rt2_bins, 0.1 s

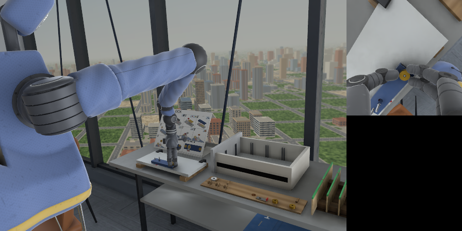R 779 142 60, -1 -1 -100, -72 -69 1, 17, tips 0 -23 158, 15 14 160, -15 20 160. Base. Camera -163 -959 684, 64 73 -23, 74 -67 -8

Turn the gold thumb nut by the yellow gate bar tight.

0 128 128 128 128 128 128 235 128 131 126 128 126 127 128 126 126 128 128 128
